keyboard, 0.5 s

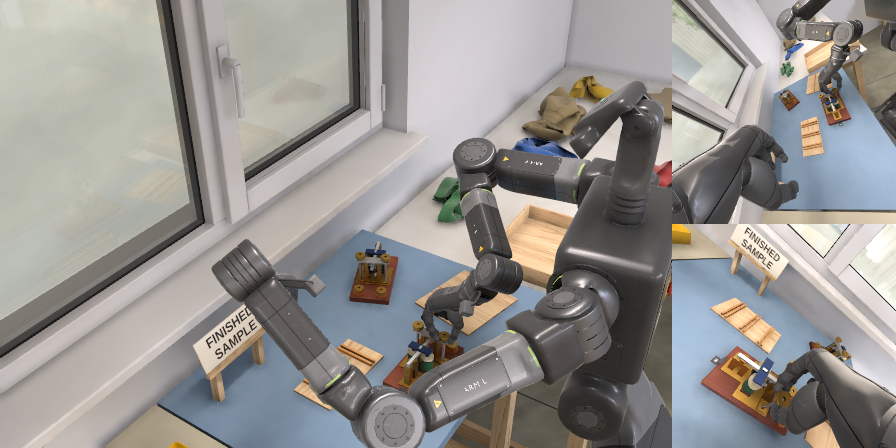R 187 1067 1196, -2 100 -1, -83 -1 56, 18, tips 15 25 124, 23 54 125, 7 63 126, -9 40 66, -21 39 60. L -115 823 954, 0 100 1, -25 1 -97, 17, tips 15 -24 124, 15 -69 126, 7 -43 74, -10 -40 66, -21 -40 59. Base. Camera 1167, -2 54 84, 100 4 0

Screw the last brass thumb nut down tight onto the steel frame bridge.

R> f1 e12 x18 thumb 2 22 -10 index -2 -11 -5 middle -1 -12 -5 ring -1 0 -5 little 1 1 -4
